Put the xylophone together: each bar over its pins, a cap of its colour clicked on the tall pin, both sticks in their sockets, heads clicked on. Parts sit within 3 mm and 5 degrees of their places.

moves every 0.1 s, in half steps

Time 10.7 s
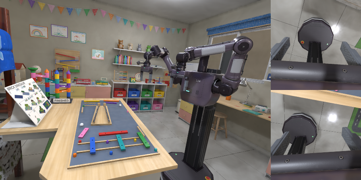C512 R525537538500600500445500583110e569468601 L578538482500600500445500583110e657458459

R503498500 L503498500
R503496500 L503496500
R504486499e498488497 L504488499e497488500
R504474499e498474497 L504476499e496476498
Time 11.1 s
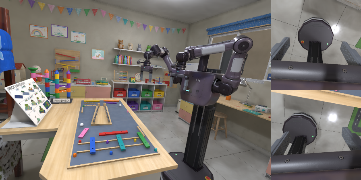C512 R525535538500600500445500583110e569467600 L578536482500600500445500583110e657457459

R504464499e496464495 L504464499e496464498
R503456500e498458494 L504456499e497460502
R502448499e501454492 L502448499e499458506
R503448500e501456492 L502450499e499458506
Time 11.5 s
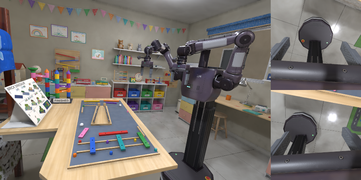C512 R525525538500600500445500583110e570458600 L578526482500600500445500584110e657448459

R504456499e499458496 L503456500e497460502
R503458498e498460497 L503460500e497460500
R503458500e496460495 L504460499e497460500
R503460500e498460497 L503462498e496460498
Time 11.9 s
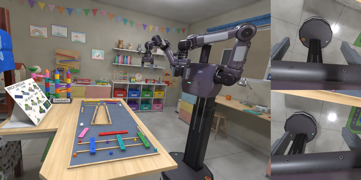C512 R524516539500600500445500583110e570449600 L578517482500600500445500584110e657439460

R504460499e498460497 L503460500e494460499
R504458499e496460495 L503458500e496460501
R504458499e496460495 L504458499e497460500
R504458499e496460495 L504460499e497460500
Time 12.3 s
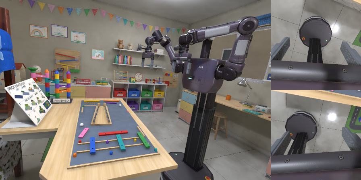C512 R525507538500600500445500583110e570440600 L578508482500600500445500584110e657430460

R504460499e496460495 L504460499e497460500
R502460499e498458494 L503460498e496460501
R503458500e498458494 L503458500e496460501
R504458499e498460497 L503458500e496460501
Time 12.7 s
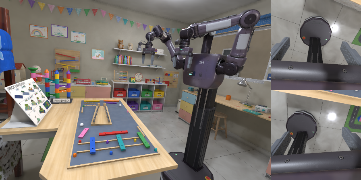C512 R525498538500600500445500583110e570430600 L578499482500600500445500584110e657421460

R504458499e498460497 L504460499e497460500
R503464500e495462496 L504466499e495462496
R504474499e492468499 L504476499e491466494
R504488499 L503488500e493482498
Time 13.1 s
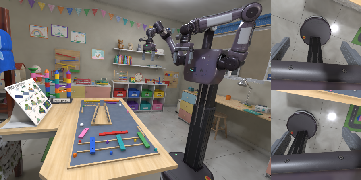C512 R525492538500600500445500583110e569422601 L578493482500600500445500583110e657412459

hold
hold
L503496498
R504496499
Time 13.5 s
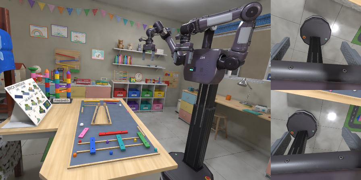C512 R525492538500600500445500583110e569422601 L578493482500600500445500584110e657412459

hold
B503498504
B509494514
B518489528
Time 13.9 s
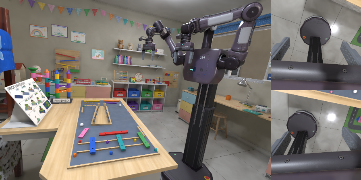C512 R523491535500600500442500582110e566422599 L578492480500600500443500582110e656412459

B528485541
B536481552
B542477561
B546475568
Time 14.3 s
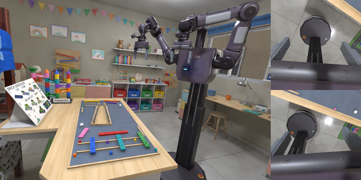C512 R505492510500600500429500571110e541422583 L569493466500600500430500571110e651412459

B548475571
B548475571
B547475569
B543477565
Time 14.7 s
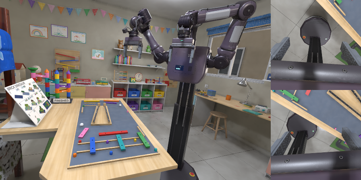C512 R491492476500600500416500554110e510422554 L563492446500600500416500554110e645412457

B538480557
B532483547
B524486535
B514491522
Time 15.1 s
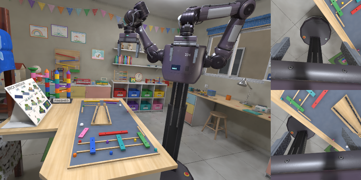C512 R486492453500600500409500542110e493422531 L561493433500600500409500542110e642412455

B505497509
hold
hold
hold
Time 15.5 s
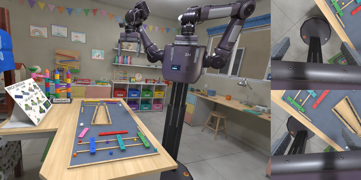C512 R488491453500600500409500541110e492422529 L563492434500600500409500542110e642412455

hold
L496502495
hold
hold
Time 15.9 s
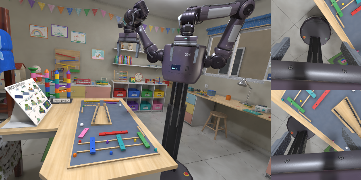C512 R486492452500600500409500542110e492422528 L562493432500600500409500542110e641412455

hold
hold
hold
R502500499
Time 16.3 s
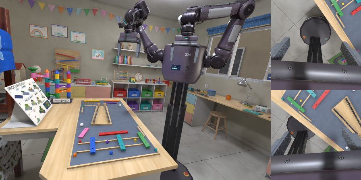C512 R487491453500600500409500541110e492422529 L562492433500600500409500542110e641412455

R496504498499496498500
R493508498496494498500
R490510497493490498500
R488512497492486499500
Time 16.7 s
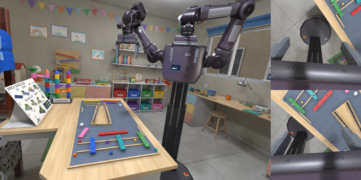C512 R485494451502600496407503536110e490424530 L562492433500600500409500542110e641412455

R486518495490484497500
R484522492486482495500
R480528487484478495500
R481532484482474496500e474528522
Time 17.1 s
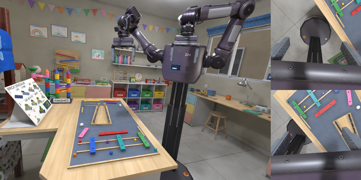C512 R480500449507599487402509520110e484429534 L562492433500600500409500542110e641412455

R482536483479472496500e474532525
R487536480474472495500e469542528
R491538474469472496500e466550531
R494540472468470497500e464556529
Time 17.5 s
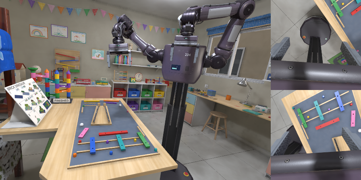C512 R476508443515594469401514496110e477438541 L562492433500600500409500542110e641412455

R499542468463470498500e466562528
R507542462459472498500e468568531
R514536459457474500500
R521530454453476500500
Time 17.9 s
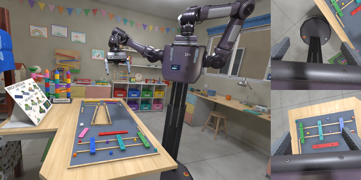C512 R478517435525580446405510470110e470453548 L562492433500600500409500542110e641412455

R527524452448480501500
R534516452447484502500e485590526
R538506451444488502500e491592524
R540494450442494503500
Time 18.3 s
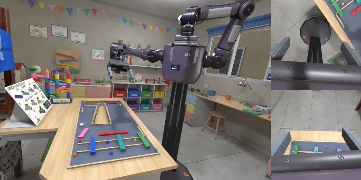C512 R485521423532553421409494459110e467474554 L562492433500600500409500542110e641412455

R541484452442500503500e501602512
R538474457444508502500e509604508
R530466463447516500500
R519464468452524496500
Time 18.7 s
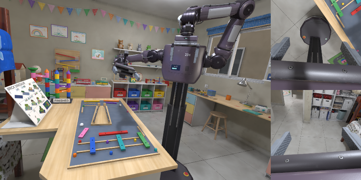C512 R491515413524517404406478472110e468496556 L562492433500600500409500542110e641412455

R507462472458530494500
R494468479466536491500
R484478485473542488500
R476492491484544485500
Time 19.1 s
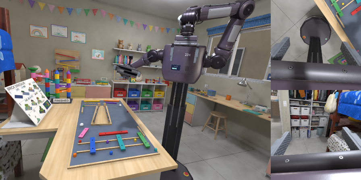C512 R488510409495493400402483506110e477519553 L562492433500600500409500542110e641412455

R475504496493542480500e557590472
R480518500499540476500
R485530504504538472500
R494542505510534470500e568570461
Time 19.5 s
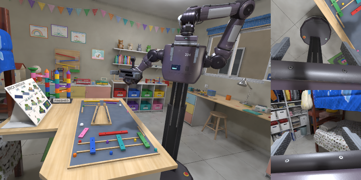C512 R484515409465498406406501535110e489537547 L562492433500600500409500542110e641412455

R499554506518530467500e572564459
R499572508525526464500e572554459
R495596514532524459500e568544461
R488616521539524456500e562534466
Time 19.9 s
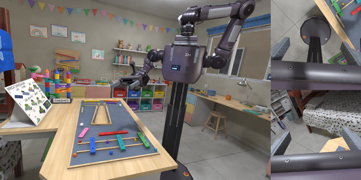C512 R483534411451529418418518555110e505549539 L562492433500600500409500542110e641412455

R483624530543524458500e551524472
R477626542543524460500
R475624554541524462500
R477618562540524463500
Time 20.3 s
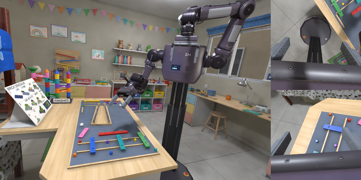C512 R477562421453567442436520574110e515554535 L562492433500600500409500542110e641412455

R480608567539524466500
R486594571537522470500
R488582571532522473500
R493570568529520476500
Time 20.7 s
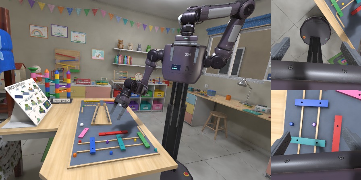C512 R474582436464588470454511588110e520555534 L562492433500600500409500542110e641412455

R497558562526518478500
R498546554522514483500e507502502
R501536544518512487500
R504526535513510490500
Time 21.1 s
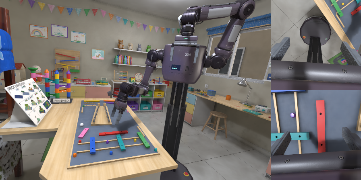C512 R473592447474596488464502593110e522555535 L562492433500600500409500542110e641412455

R504514522508506494500
R502506513505502496500
hold
R503498500
hold
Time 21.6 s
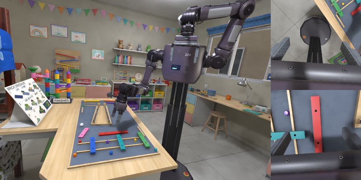C512 R474594449476597491466500594110e522555535 L562492433500600500409500542110e641412455

hold
hold
hold
R503496500
R504496502
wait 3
R501498502500500500460
R501498502500500500460
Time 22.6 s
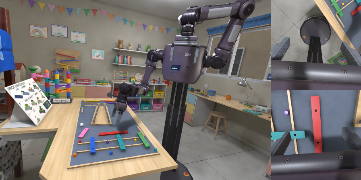C512 R474593449476597491466500594110e522555535 L562492433500600500409500542110e641412455

R503498500500500500460
R503498500
hold
R501498502500500500460
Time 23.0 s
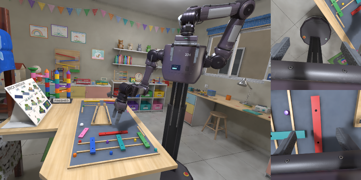C512 R474593449476597491466500594077e522555535 L562492433500600500409500542110e641412455

R501498502500500500460
R503498500500500500470
hold
hold
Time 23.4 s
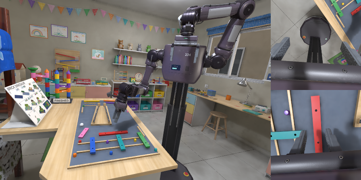C512 R474593449476597492466500594040e522555535 L562492433500600500409500542110e641412455

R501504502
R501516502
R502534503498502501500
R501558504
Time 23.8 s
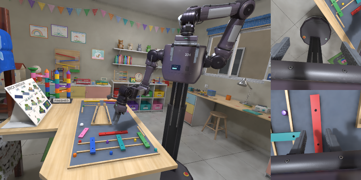C512 R474599449476597491467500594040e523556535 L562492433500600500409500542110e641412455

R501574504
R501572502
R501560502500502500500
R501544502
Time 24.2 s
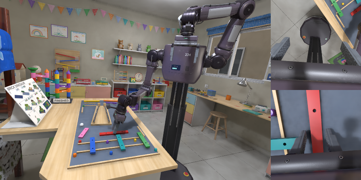C512 R474615449476597492468500595040e528556534 L562492433500600500409500542110e641412455

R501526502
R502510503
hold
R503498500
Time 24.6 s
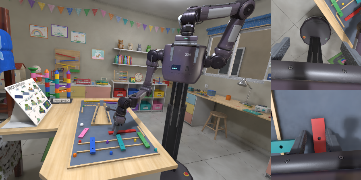C512 R473617450476597492468500595040e529557534 L562492433500600500409500542110e641412455

hold
R503494500
R501482502
R509470506
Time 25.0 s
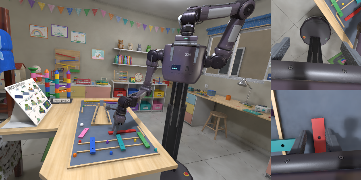C512 R474614449476597491468500595040e529557534 L562492433500600500409500542110e641412455

R532462516
R553464528500498500500
R565480534
R559500528
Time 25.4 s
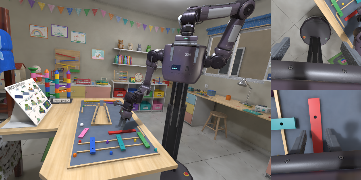C512 R485609455476597491467500594040e528555543 L562492433500600500409500542110e641412455

R534522515
R511532504
R506532501
R503524500
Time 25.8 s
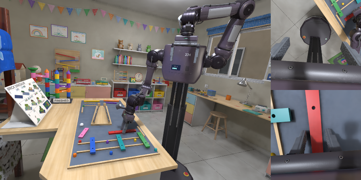C512 R488616456476597491467500594040e530555545 L562492433500600500409500542110e641412455

hold
hold
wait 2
R501498502500500500460
hold
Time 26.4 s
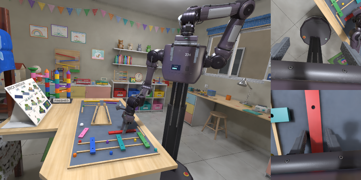C512 R488616456476597491467500594040e531555545 L562492433500600500409500542110e641412455

hold
hold
hold
hold
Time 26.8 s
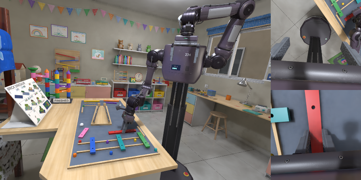C512 R488616456476597491467500594025e531555545 L562492433500600500409500542110e641412455

R501494502
R500480500
R494462505
R475446516500502500500
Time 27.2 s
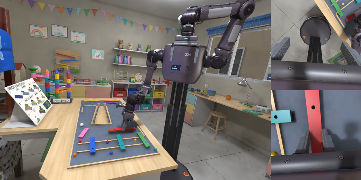C512 R486611457476597491467500594025e530555546 L562492433500600500409500542110e641412455

R450446533500506500500
R420462547500506500500
R403480558500506500500
R397488560500508500500
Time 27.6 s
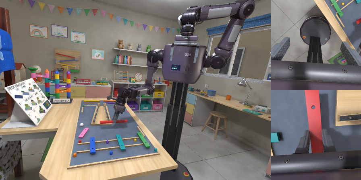C512 R468604468476597492471501596025e535555544 L562492433500600500409500542110e641412455

R399492559501508502500
R405494557501508502500
R419494549500506503500
R444494535500504503500
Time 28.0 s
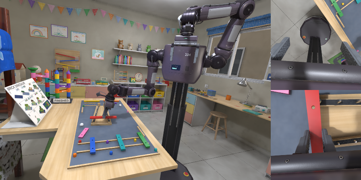C512 R448603479476597493476501597025e536557535 L562492433500600500409500542110e641412455

R468494521
hold
hold
R503498500
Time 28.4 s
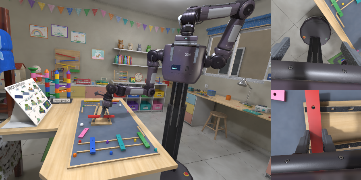C512 R446602481475597494477500597025e535557534 L562492433500600500409500542110e641412455

hold
R503502500
R504508499
R504514499
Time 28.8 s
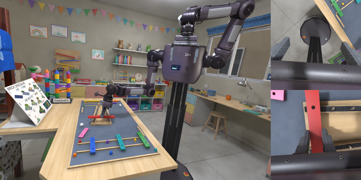C512 R446604481475597494477500597025e535557534 L562492433500600500409500542110e641412455

R503518500500502500500
R503518500
R502516499
R502514499
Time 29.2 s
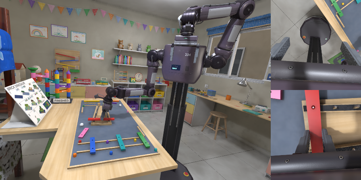C512 R446608480475597494478500597025e535557533 L562492433500600500409500542110e641412455

hold
hold
R501498502500500500515
hold
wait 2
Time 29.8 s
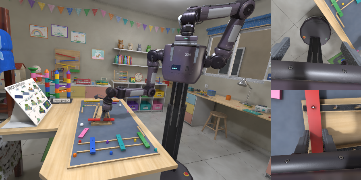C512 R446609480475597494478500597035e535557533 L562492433500600500409500542110e641412455

hold
hold
R503496500
R503484500
R507468500500498500500
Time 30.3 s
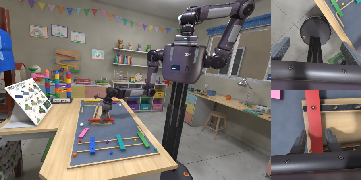C512 R446608480475597494478500597040e535557533 L562492433500600500409500542110e641412455

R534470482500482500500
R567482460500462500500
R589492448500448500500
R597496442500440497500
